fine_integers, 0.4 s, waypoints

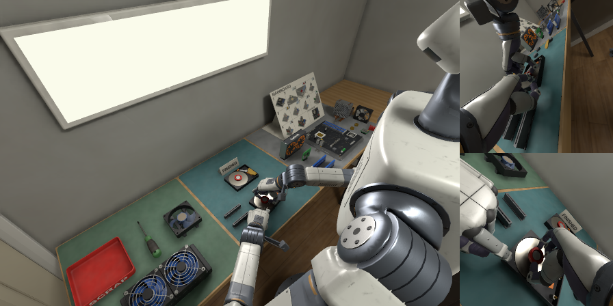R 402 -116 16, 1 3 -100, 99 10 1, 20, tips 16 23 106, 17 70 108, 6 45 63, -10 43 56, -22 42 51. L 358 -1 9, 16 -23 -96, -25 93 -26, 0, tips 33 -78 95, 28 -111 120, 5 -41 64, -10 -38 59, -22 -37 55. Base. Camera 160 446 837, 45 -60 -66, -82 -57 -4
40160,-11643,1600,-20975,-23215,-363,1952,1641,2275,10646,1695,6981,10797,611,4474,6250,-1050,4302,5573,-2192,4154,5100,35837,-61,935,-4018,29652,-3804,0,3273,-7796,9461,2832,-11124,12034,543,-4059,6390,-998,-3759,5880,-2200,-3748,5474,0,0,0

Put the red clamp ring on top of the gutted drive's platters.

39963,-11690,1386,-29611,-10162,-138,486,1801,3444,10276,1887,5770,10309,612,4476,6241,-1073,4336,5545,-2149,4149,5101,35877,181,491,-3993,29711,-3494,0,3272,-7858,9468,2890,-10474,12289,543,-3984,6468,-1006,-3766,5872,-2180,-3744,5509,-6,-12,1
